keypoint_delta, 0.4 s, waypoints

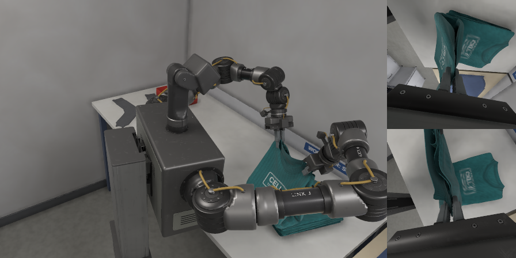R 471 740 908, -18 89 42, 94 3 35, 7. L 408 741 1078, 13 89 -44, 94 3 34, 6. Base. Camera 1046, 3 53 84, 100 -6 0

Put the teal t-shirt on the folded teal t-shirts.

R575567528481495492472500489 L574566527474501490483496493
